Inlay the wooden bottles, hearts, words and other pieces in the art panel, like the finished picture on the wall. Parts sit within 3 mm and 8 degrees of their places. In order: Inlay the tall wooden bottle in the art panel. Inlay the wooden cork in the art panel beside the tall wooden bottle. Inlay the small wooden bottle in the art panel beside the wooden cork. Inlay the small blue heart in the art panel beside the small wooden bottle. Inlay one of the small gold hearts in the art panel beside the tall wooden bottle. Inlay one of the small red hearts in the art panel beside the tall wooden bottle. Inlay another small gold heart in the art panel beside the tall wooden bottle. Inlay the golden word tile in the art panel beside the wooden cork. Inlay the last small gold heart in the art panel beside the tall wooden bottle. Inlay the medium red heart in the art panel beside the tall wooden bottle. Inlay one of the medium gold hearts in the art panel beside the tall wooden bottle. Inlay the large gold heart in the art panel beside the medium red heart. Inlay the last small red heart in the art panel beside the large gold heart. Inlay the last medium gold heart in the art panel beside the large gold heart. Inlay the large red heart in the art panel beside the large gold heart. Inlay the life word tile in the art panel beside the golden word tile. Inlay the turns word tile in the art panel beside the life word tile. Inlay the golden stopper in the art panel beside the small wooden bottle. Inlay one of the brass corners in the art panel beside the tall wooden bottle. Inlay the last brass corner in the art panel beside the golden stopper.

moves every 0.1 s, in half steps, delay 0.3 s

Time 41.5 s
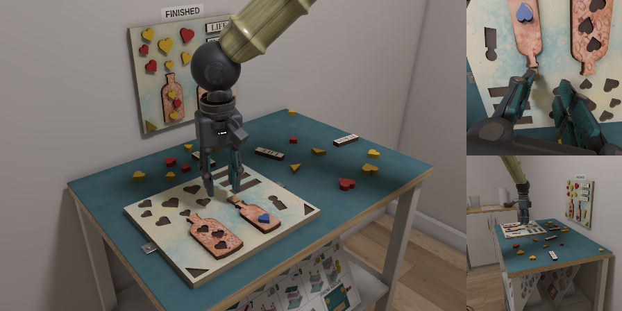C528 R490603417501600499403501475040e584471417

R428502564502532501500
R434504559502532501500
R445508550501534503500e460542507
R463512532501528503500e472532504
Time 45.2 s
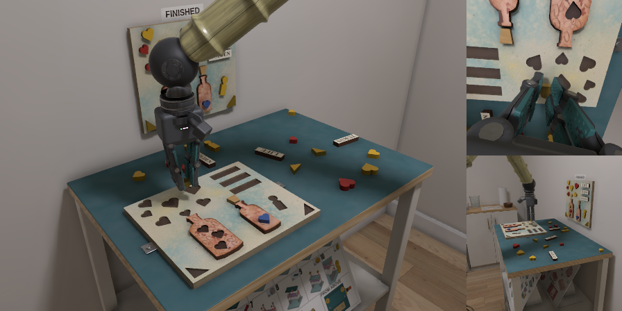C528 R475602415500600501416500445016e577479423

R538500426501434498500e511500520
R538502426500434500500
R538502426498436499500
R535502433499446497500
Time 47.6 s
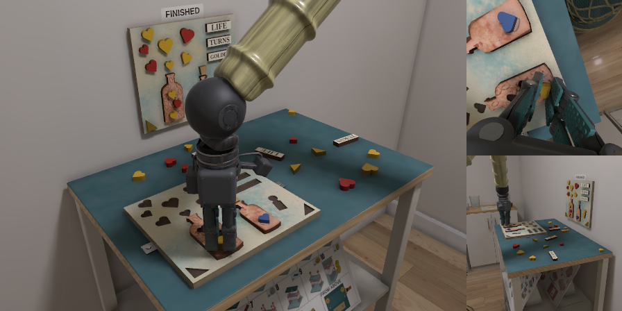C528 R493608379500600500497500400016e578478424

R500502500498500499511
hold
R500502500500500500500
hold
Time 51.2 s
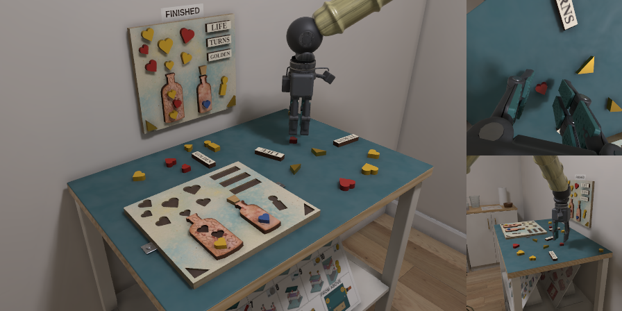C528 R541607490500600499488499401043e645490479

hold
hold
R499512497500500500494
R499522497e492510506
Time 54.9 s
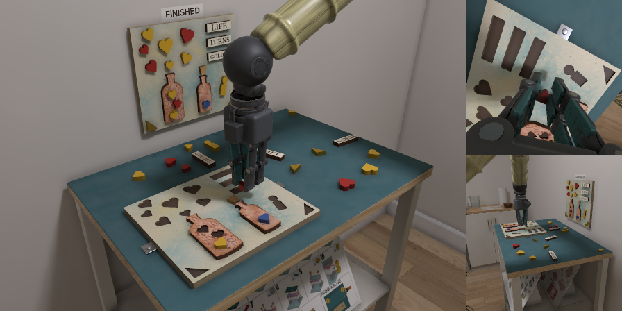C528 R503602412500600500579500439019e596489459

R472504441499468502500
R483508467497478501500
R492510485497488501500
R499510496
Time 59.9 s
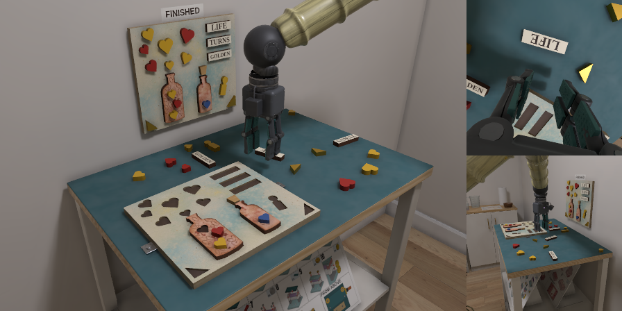C528 R516603456500600499581500442045e623498481

R535498603500512500500e548518521
R537498604502512501500e547516519
R536500601503512499500e541518517
R536500601503512499500e536520518
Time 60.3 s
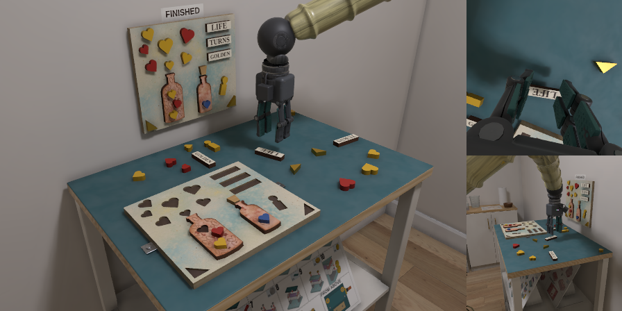C528 R524603479500600499576500435045e636502487

R536500601500512500500e535520517
R536498601500512500500e531520514
R538500602503512499500e526520512
R536502601503512499500e521520513
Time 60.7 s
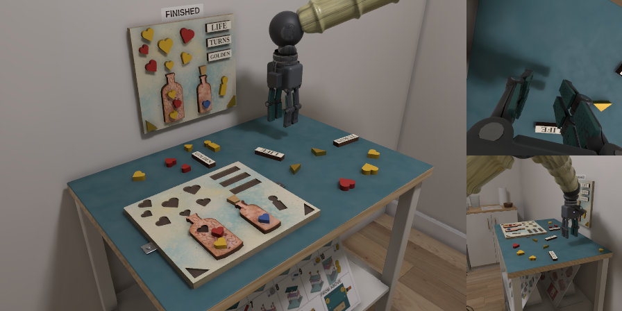C528 R533603504500600499569500427045e647508492

R536502601502512501500e517522514
R532504592502512501500e511522512
R526506573501512498500e506518508
R515510547503510499500
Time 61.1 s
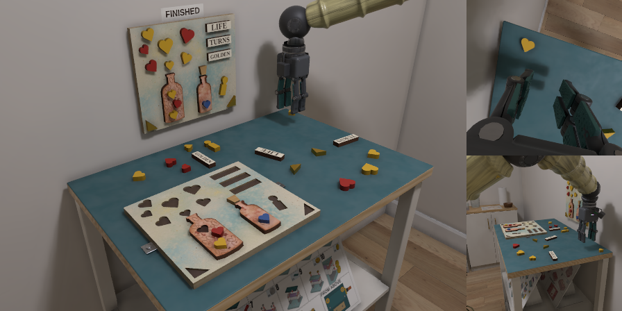C528 R541603527500600499562500421045e653513495

R506516523502508501500
R502516507502506501500
R499514502
R499508497
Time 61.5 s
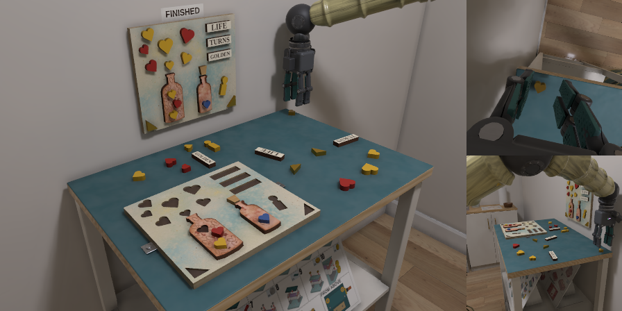C528 R546605541500600499555499417045e653515497

hold
hold
hold
hold
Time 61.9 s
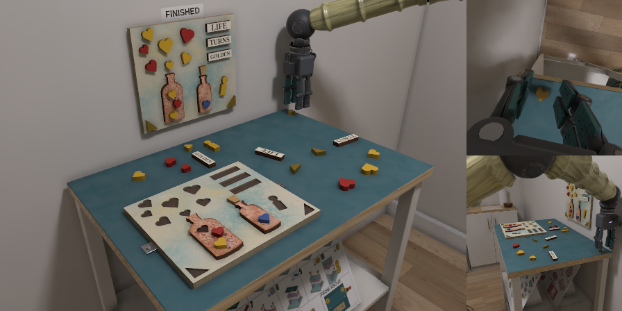C528 R547608542500600500553500415045e653516497

hold
hold
R499498497
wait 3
R499510497500500500495
R499520497
R499522497
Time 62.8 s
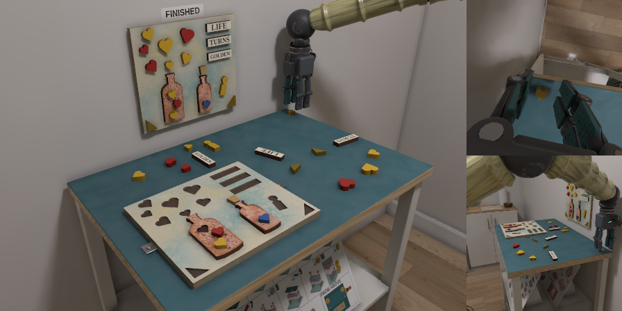C528 R546608542500600500553500415045e653516497

R499516497500502500500
R501510498
hold
hold
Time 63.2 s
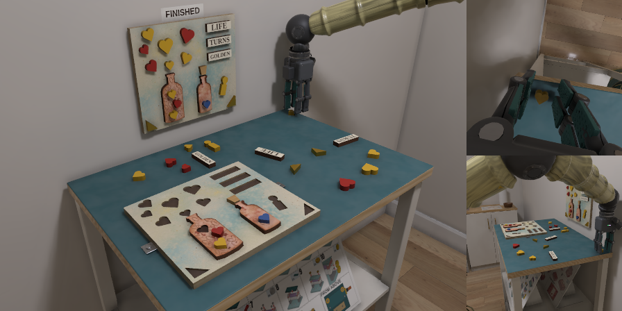C528 R546612542500600500553500415040e652517497

R500500500500500500476
hold
hold
hold
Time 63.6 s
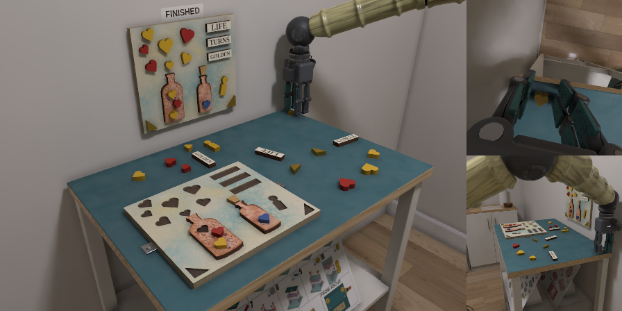C528 R546613542500600500552500415040e652518498

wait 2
R499496497
R499488497
R499476497500498500500
R499464496500496500500e507494498
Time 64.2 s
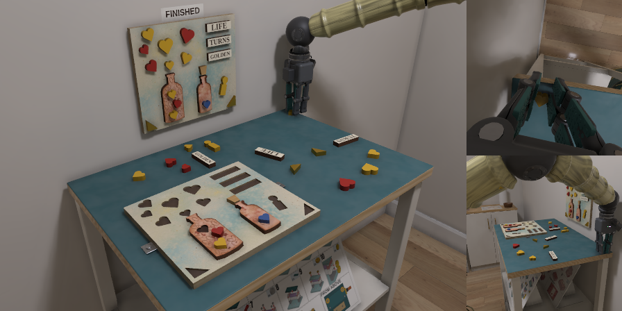C528 R546613542500600500552500415022e652518498

R495458490500492500500
R488464471500482500500
R476472449501472498500
R465482424501466498500
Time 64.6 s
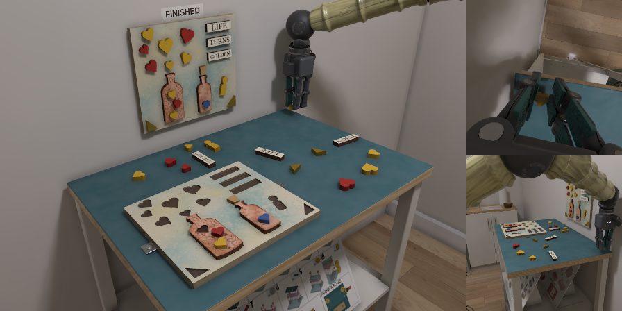C528 R546606541500600500555500417022e653516497

R458488405500466500500e484484491
R456494398499468502500e481490494
R456498398497466501500e475490492
R456500398498466499500e468488490
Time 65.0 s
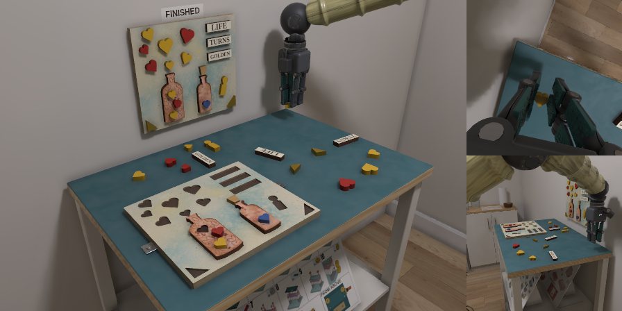C528 R540602528501600501571500430022e651512495

R456498398500468500500e464488489
R456498398500468500500e461490490
R456500398498466499500
R456502398498466499500
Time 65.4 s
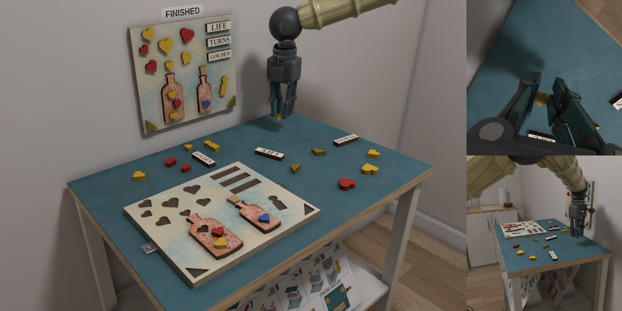C528 R530602505500600500587500450022e646509493

R454500398499466502500e452492485
R456498398499466502500e450496487
R458500399498466499500e445496483
R456500400498468499500e441496480
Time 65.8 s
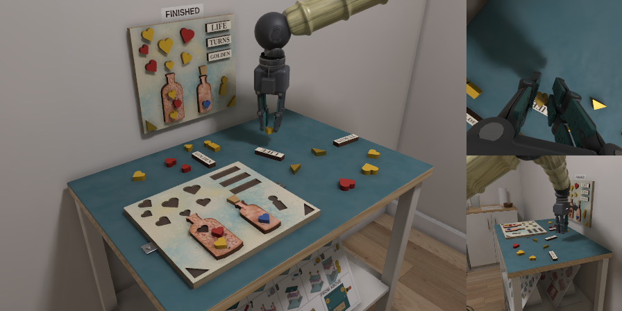C528 R521602483501600501597500474022e636506490

R454500398499468502500e440496477
R456498398499466502500e439496475
R456500400498466499500e437500474
R456500400498468499500e434502471
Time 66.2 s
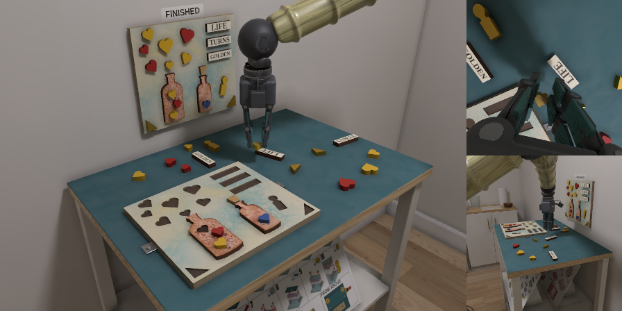C528 R511602461500600501600500500022e623505486

R456500398500468500500e434502469
R456498398499466502500e433502467
R456500398499466502500e433504465
R456502398499466502500e432508462
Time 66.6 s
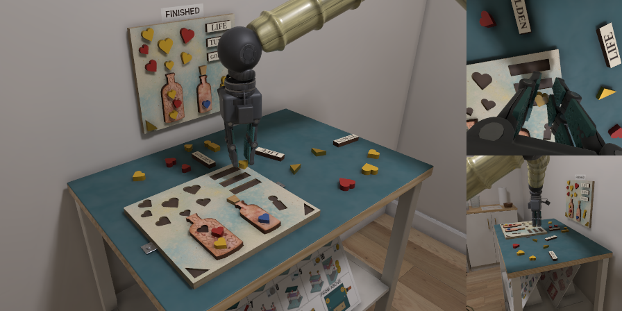C528 R501602438500600500597499525022e609504480

R457500401500468500500e431510458
R456498400498468499500
R457502401498466499500
R465504418499466502500
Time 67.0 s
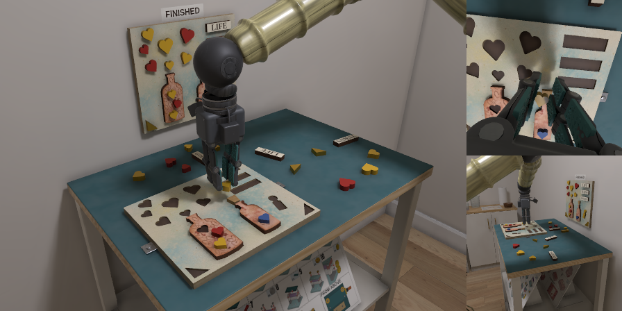C528 R491602416500600501587500549022e593505471

R475504440499468502500e461518477
R485506466499478502500e476520490
R494510486500488500500
R499510496
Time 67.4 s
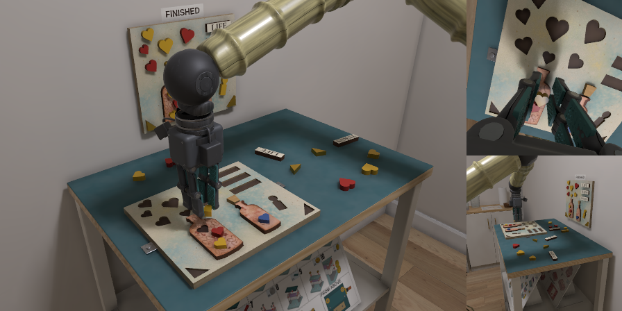C528 R482602396500600500571500570022e579507461

R501508498
R500506500
hold
hold
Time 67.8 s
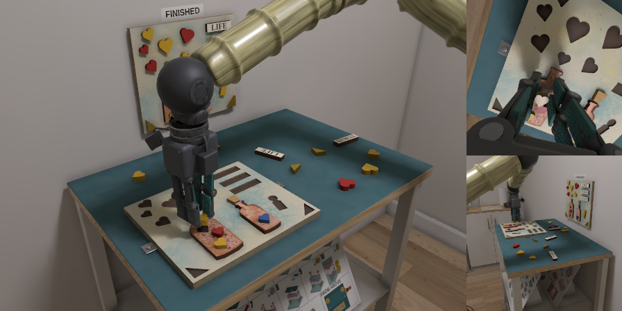C528 R481604393500600500565500576022e575510459

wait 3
R502500501
hold
hold
R500500500
hold
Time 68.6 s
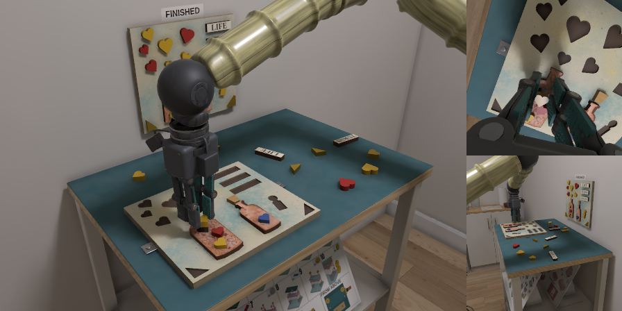C528 R481605393500600500565500576022e575510459

hold
R500506500
R498512499500502500500
R498514499
R500512500
R502512501
R500512500
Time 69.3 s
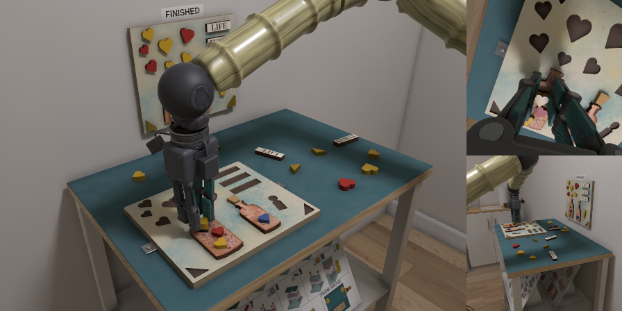C528 R481607393500600500566500575022e574511459

hold
hold
R500502500499500502511
hold
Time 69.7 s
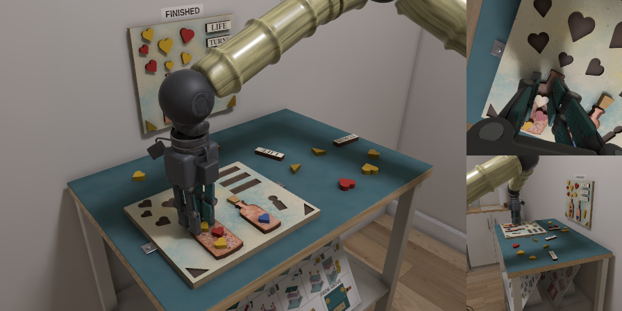C528 R481609394500600500566500575022e574512459

hold
hold
hold
R500490500
R500480500
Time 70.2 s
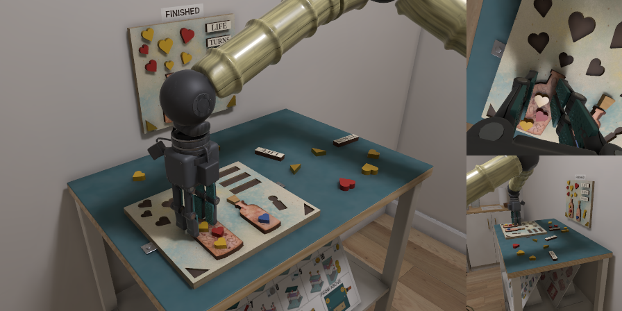C528 R481609394499600500566500575033e574512460

R499478502500504500500
R499482510500510500509
R498486527500522500500e514494510
R499490544500538500500
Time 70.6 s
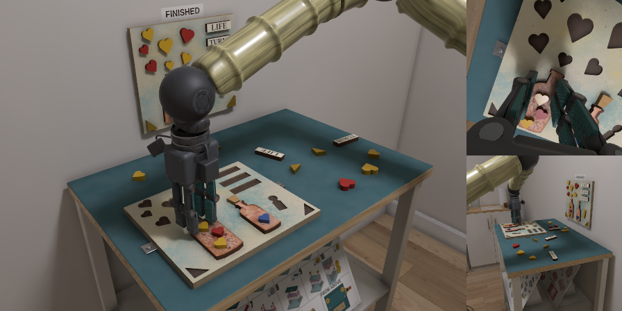C528 R481606394499600500566500575033e575510459

R499494552500556500500
R499496552500570500500
R497496549500574500500e519478500
R497498549500574500500
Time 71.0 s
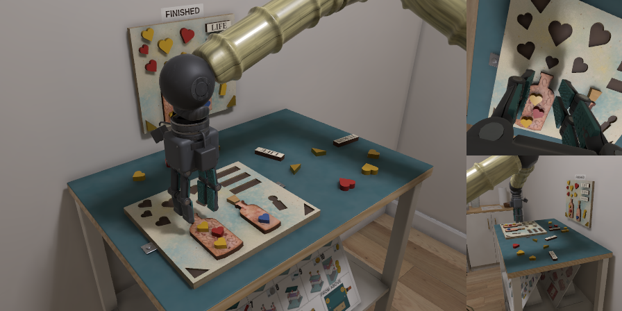C528 R481604399499600500578500562042e577508461

R499500552500574500500
R499498552500574500500
R499498550500574500500e513478492
R497500551502574501500e511480491
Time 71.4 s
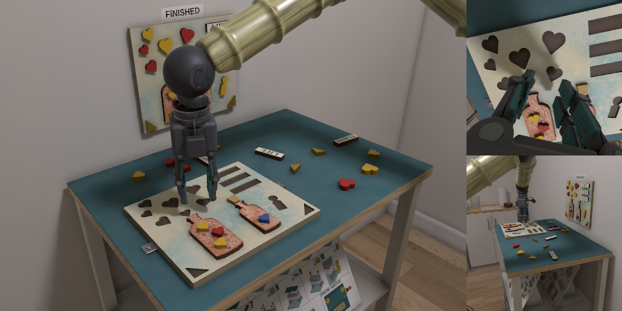C528 R480604412500600500600500505042e582502460

R499500552500576500500e508480488
R497498549500574500500e507478485
R497498549500574500500e505478485
R499500550500574500500e503480484
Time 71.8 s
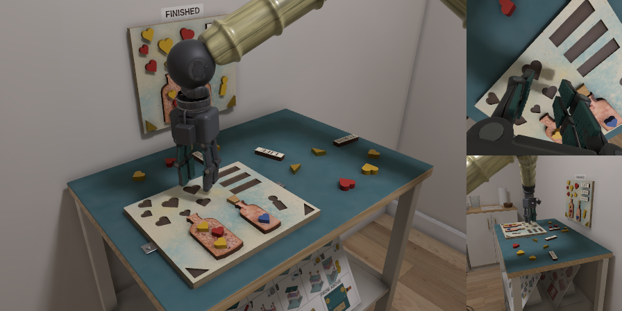C528 R480603422500600500590500456042e584498458

R499500550502574501500e502482482
R497500549502574501500
R497498551500574500500
R499498552500574500500
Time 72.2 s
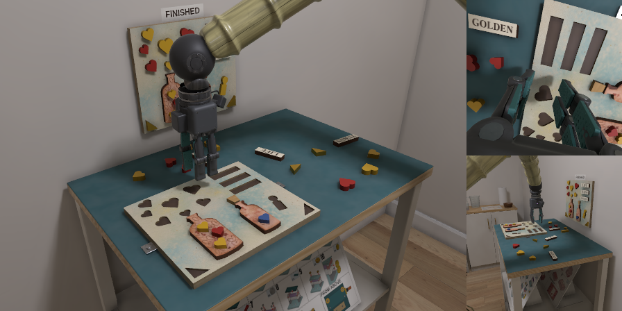C528 R479603434500600500551500414042e586493455

R499500550500574500500e495488482
R497500549500574500500e493492483
R497500551500574500500e491492481
R499502552500574500500e489494482
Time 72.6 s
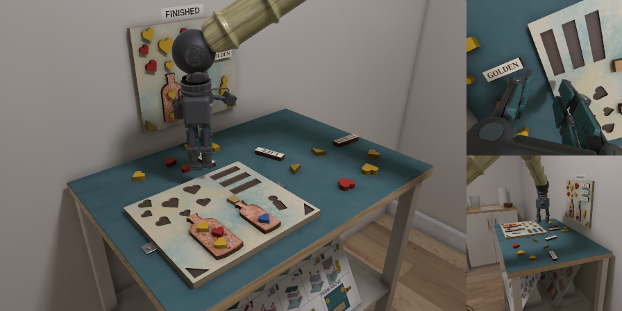C528 R479603446500600500489500401042e585489450

R499506550500562500500e489500488
R498510547502546501500e489504495
R499514531502528501500
R500516515500514500500
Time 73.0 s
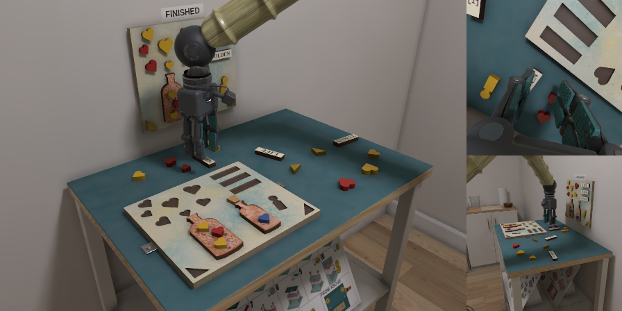C528 R479604456500600499443499418042e584488447

R501516504
R499512502
R500506500
hold
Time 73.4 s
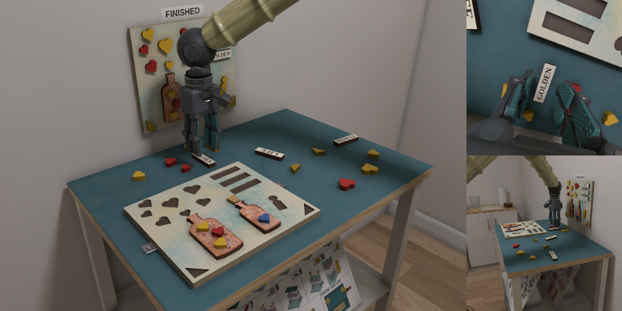C528 R478607464500600499424499435042e582490447

hold
hold
R499510497500500500494
R499522497500502500500
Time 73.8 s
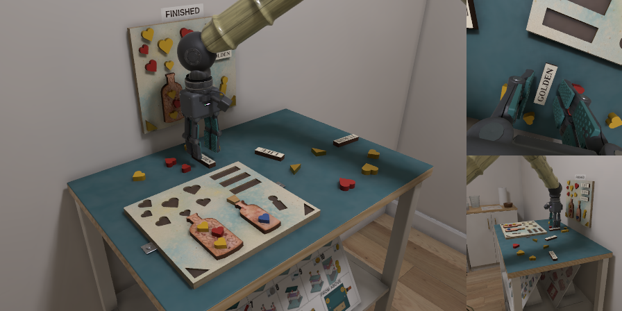C528 R478608464500600499424500435042e581491447

R498524499
R500516500
R500508500
R500504500500500500477
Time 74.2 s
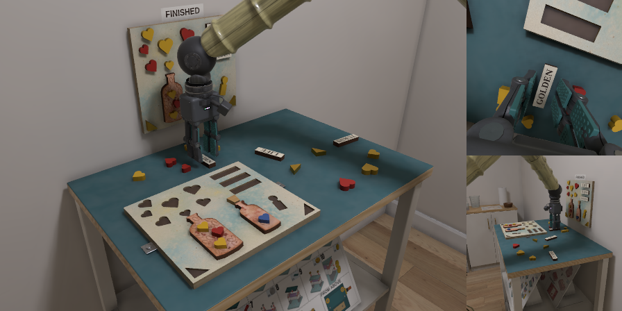C528 R478611464500600499424500435036e580491447

hold
hold
hold
R501498498
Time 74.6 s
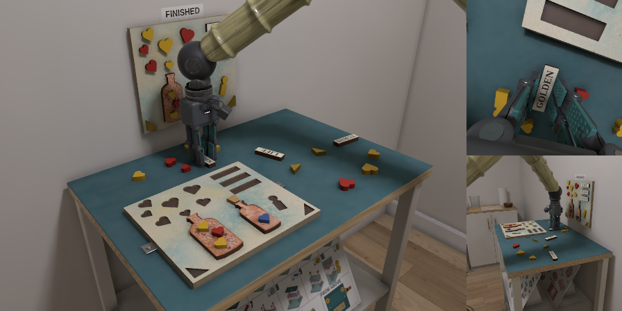C528 R478613464500600499424500435020e579493448

R501488498
R501478498
R503466497500496500500
R507460492500490500500
R518462476500476500500e529476503
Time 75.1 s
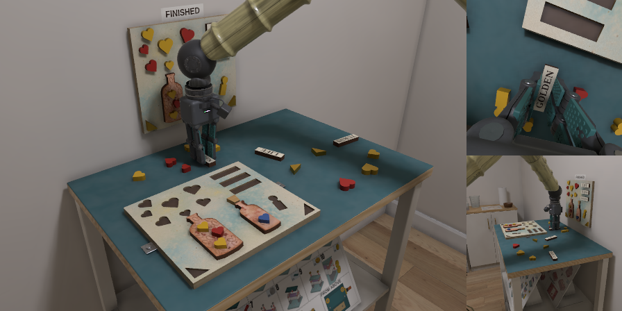C528 R478612464500600499424500435020e580492447

R531472459500462500500e537474507
R538484451500444500500e540480514
R539490449501432498500e539488523
R536496451501428498500
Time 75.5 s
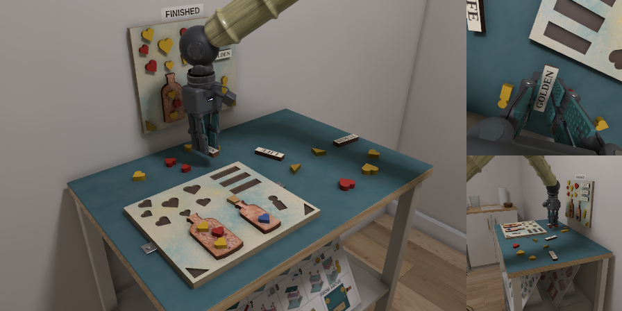C528 R481604460500600499433499426020e584488447

R536498451498426499500
R538498451498426499500
R538500451500426500500e532506533
R536502451500426500500e529510534
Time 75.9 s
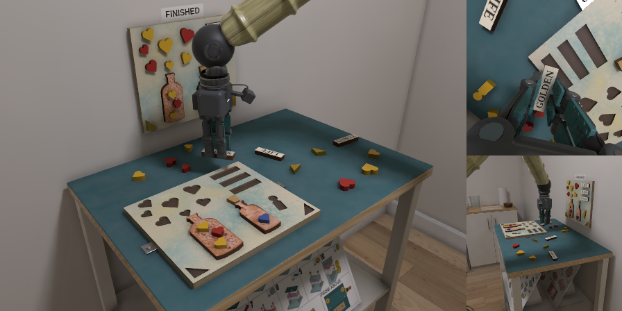C528 R490602447500600500486500401020e594484452

R536504451498428499500e526510531
R536506451499438497500e519508525
R535510454499454497500e514506517
R522514469498472499500e505506510
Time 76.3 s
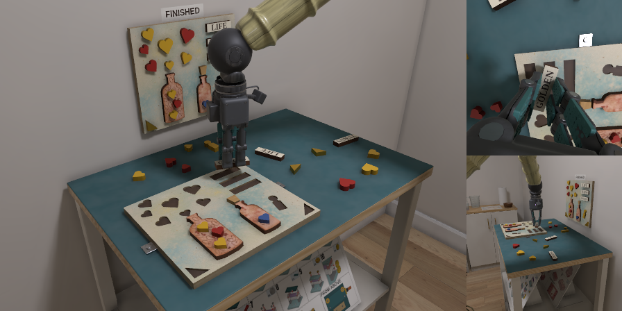C528 R498602438500600500535500406020e600485457

R511516485500486500500e500508506
R504516495e494508505
R500512500e495504503
R500506500e497502501
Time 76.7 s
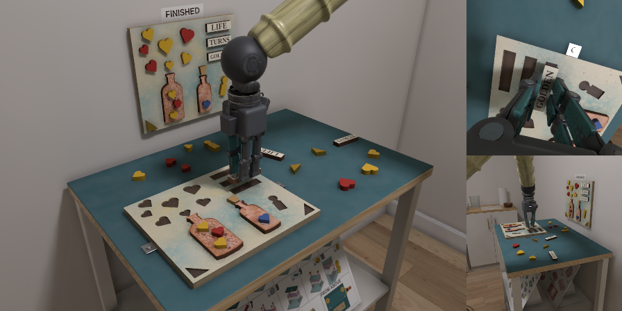C528 R504605429500600500563500422020e603486461

hold
hold
hold
R498504499
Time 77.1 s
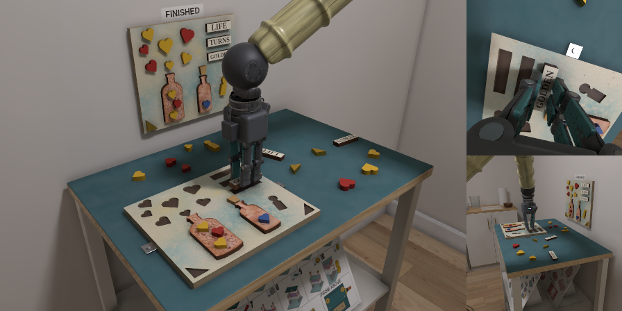C528 R504607429500600500563500422020e602487461

R498508499
R500512500
R500512500
R500512500
R500512500
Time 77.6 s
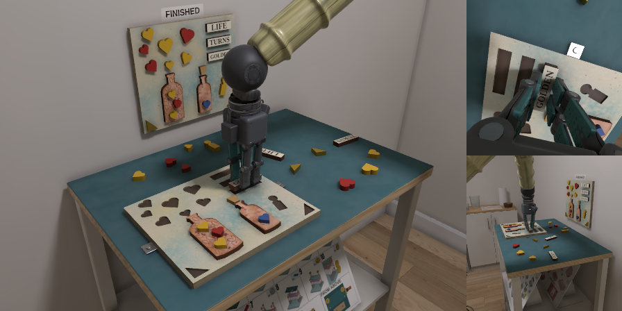C528 R504608429500600500563500422020e601487461

hold
hold
R501502498500500500510
hold
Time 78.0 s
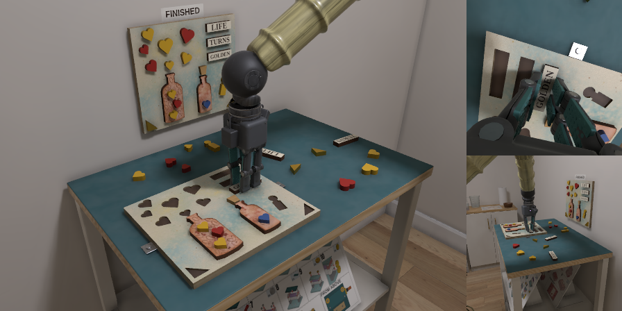C528 R504611429500600500563500422020e600488461

hold
hold
R500498500
R500488500
